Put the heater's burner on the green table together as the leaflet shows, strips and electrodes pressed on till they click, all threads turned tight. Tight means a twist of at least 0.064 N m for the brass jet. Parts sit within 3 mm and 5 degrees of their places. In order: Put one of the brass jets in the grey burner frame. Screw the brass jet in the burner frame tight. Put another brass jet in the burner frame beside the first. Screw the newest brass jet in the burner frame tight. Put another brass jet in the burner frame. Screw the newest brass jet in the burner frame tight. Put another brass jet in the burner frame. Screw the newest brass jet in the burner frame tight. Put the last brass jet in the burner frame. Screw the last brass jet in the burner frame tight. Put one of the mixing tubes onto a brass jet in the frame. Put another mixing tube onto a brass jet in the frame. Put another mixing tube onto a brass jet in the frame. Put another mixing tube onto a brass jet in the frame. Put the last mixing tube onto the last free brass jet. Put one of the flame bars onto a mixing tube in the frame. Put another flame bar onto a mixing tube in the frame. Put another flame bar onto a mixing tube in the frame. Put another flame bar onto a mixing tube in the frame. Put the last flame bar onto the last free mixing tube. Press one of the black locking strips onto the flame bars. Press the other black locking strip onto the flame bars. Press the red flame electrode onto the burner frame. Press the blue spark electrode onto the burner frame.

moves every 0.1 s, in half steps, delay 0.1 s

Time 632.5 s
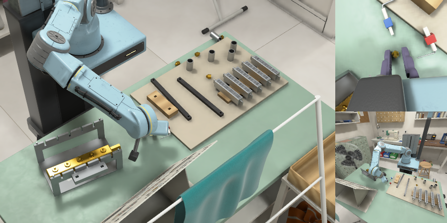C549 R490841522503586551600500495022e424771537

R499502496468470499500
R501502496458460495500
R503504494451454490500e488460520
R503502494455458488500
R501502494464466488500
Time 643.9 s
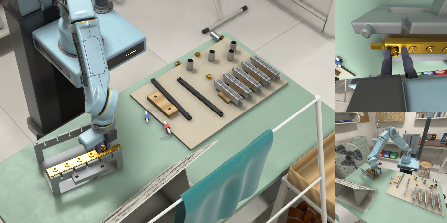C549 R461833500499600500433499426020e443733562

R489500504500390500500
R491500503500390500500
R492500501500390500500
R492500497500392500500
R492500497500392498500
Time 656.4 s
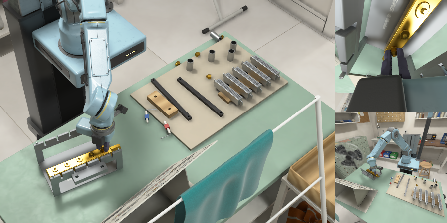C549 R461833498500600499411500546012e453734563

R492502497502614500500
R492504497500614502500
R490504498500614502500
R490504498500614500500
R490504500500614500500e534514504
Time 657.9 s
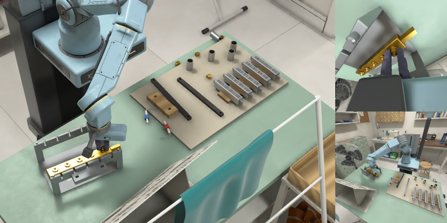C549 R458833499500600500600500493012e483747568

hold
R500500500500500500500
hold
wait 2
R498500500500500500510
R496502499500500500508
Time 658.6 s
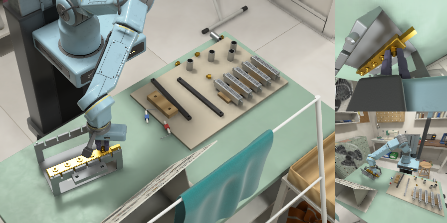C549 R458833499500600500600500493012e483747568

R494502499
hold
R500498500
R498490500
R496476501
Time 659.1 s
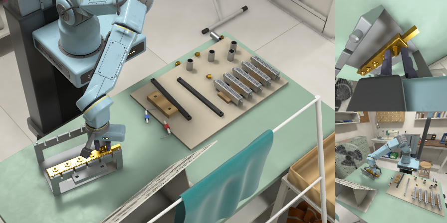C549 R457833499500600500600500493020e483747568

R505454509498496502500
R521444522496488501503
R549466549492474501503
R570496569488460500503
R582506579486456498500
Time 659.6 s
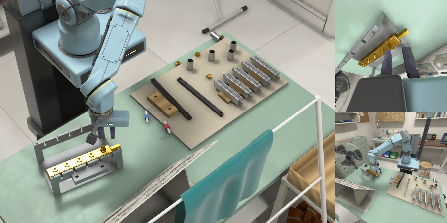C549 R462824504500600496600500503023e484738577

R582508581487454496500
R580508580487456496500
R582510581487456496500
R582508581487456494500
R582508579487454492500
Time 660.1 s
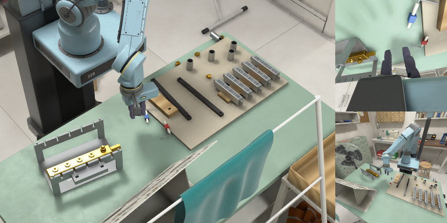C549 R485826526507598484589501545023e485727599

R580508580489454490500
R580508580489454490500
R580508578492456488500
R582508579492456487500
R582508579492454487500
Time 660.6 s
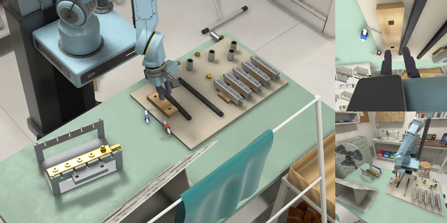C549 R507828548524595480562501578023e479719609

R580508580494454487500e478492486
R582508581496456487500
R578508578496456485500
R570508569498460488500
R558506554500468490500
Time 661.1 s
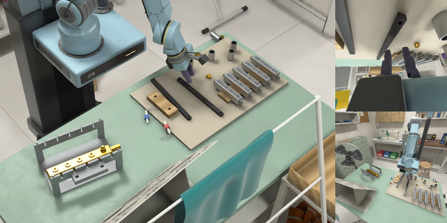C549 R530831569542590488524501597023e475718606

R542504540499478492500
R523502522501486494500
R511500508
hold
hold
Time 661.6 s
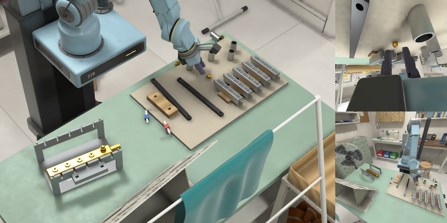C549 R540832578549587497505501600023e477719604

hold
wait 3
R504508501
R508516501
R516526499
R520530499500498498500
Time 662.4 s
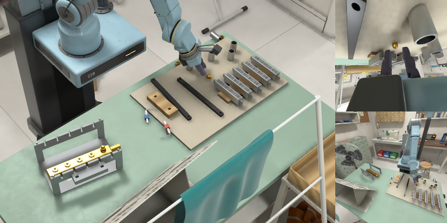C549 R541833578549587497505501600023e479721604

R518528499
R512518500
R506508501
R502502502
hold
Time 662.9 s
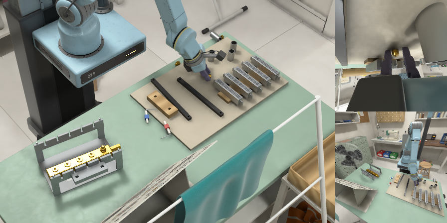C549 R544839578550587497504500600023e485725602

hold
R500500502500500500477
hold
hold
hold
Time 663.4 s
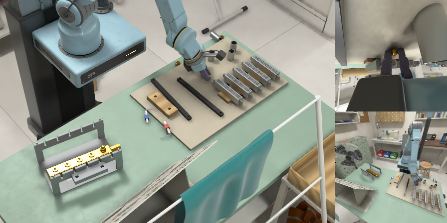C549 R545839579550587497504500600014e485725602

hold
hold
hold
hold
R500490500
R500478498
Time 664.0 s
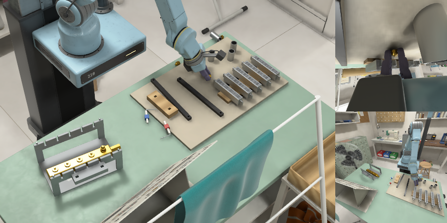C549 R544839579550587497504500600013e485725602

R499470496500498502500
R497468491499498504500
R498468489499498506500
R497468491501498506500
R494472485501496508500e507492542
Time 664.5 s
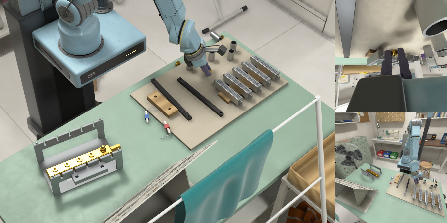C549 R544831577548588498503501600013e480721604

R487480469499492516500e521502542
R482486461498490522500e531510534
R481488454500490526500e534514524
R478492448499488530500e540522513
R470506426495482540500e555540497
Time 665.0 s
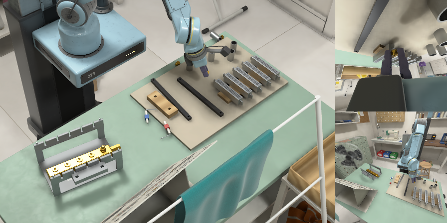C549 R540826569533594501496500600013e485722613

R459518406493478552500
R455526397490476557500
R455528395488474557500
R456528397484474556500
R458526400483474554500
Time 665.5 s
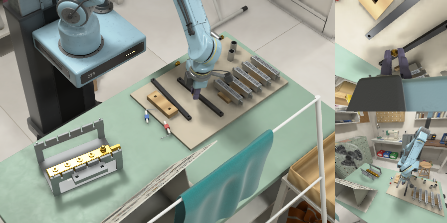C549 R529830544487599497476500597013e502737607

R462524412484478546500
R468522428485482538500
R478514452490486525500
R489510472493490515500
R494506485
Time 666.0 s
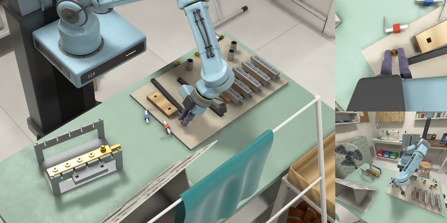C549 R520835523453586479459499591013e514755601

hold
hold
hold
hold
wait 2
R500504500
